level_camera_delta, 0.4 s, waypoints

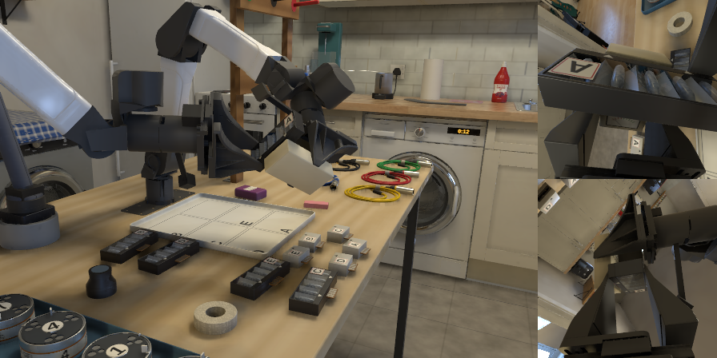R -20 158 736, 100 3 9, -6 -56 83, 41. L 56 172 702, 10 57 -82, -62 68 39, 56. Camera 336, 0 26 97, 100 -2 0

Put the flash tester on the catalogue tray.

R500502498500501501490 L500500500500500500490
